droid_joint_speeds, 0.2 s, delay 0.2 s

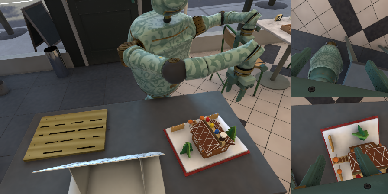R joints 109 4 -90 75 136 -114 38, 506 29 224, 1 0 -100, 94 -34 1, 60. L joints 137 103 -112 132 146 -137 144, 298 433 200, 0 0 -100, 88 -48 0, 110. Torso joints 297. Base. Camera 736 -600 763, -61 40 -69, 60 80 -7

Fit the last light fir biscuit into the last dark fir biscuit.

done
